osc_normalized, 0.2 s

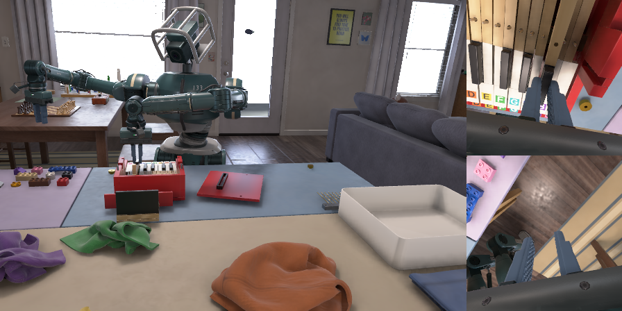R 217 -569 176, -1 0 -100, -43 -90 0, 28. L 369 -130 78, -7 -2 -100, 23 -97 0, 10. Base. Camera 1622 259 507, -95 -2 -30, -4 100 4

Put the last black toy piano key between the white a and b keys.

[0.000, 0.000, 0.000, 0.000, 0.000, 0.000, 0.49, 0.001, 0.000, -0.024, 0.000, 0.000, 0.000, 1.00, 0.000, 0.000, 0.000]
